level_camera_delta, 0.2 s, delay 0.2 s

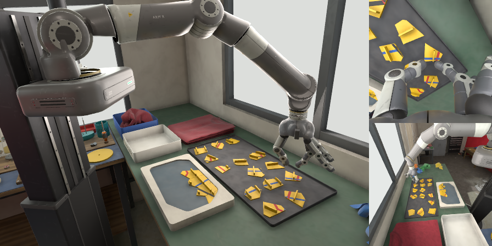R 368 482 756, -1 100 -1, 93 1 -37, 20, tips 0 -23 176, 30 125 157, 0 20 178, -30 119 162. Base. Camera 560, -3 36 93, 100 8 0

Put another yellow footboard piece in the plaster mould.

R509510500500503498499t500500500i500500500m500500500r500506494 B500500500
